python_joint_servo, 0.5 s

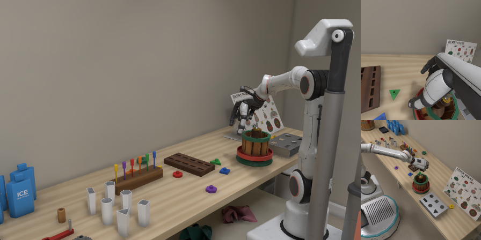R joints 31 -1 108 16 42 -24, 602 -211 184, 18 25 -95, 87 -49 3, 70, tips 22 1 177, 21 122 178, 9 62 105, -14 57 94, -31 55 85. Torso joints 320. Base. Camera -536 1112 734, 73 -62 -29, -64 -77 2
arm.servo_j([0.548, -0.026, 1.893, 0.273, 0.732, -0.412])
arm.gripper.move(0.070)
arm.move_thumb(0.022, 0.001, 0.177)
arm.move_index(0.021, 0.122, 0.178)
arm.move_middle(0.009, 0.062, 0.105)
arm.move_ring(-0.014, 0.057, 0.094)
arm.move_little(-0.031, 0.055, 0.085)
torso.move(0.320)
base.move(0.000, 0.000, 0.000)

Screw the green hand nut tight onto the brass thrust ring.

arm.servo_j([0.239, 0.047, 1.857, -0.132, 0.602, 0.191])
arm.gripper.move(0.058)
arm.move_thumb(0.022, 0.011, 0.176)
arm.move_index(0.021, 0.114, 0.178)
arm.move_middle(0.009, 0.062, 0.104)
arm.move_ring(-0.014, 0.057, 0.093)
arm.move_little(-0.030, 0.055, 0.084)
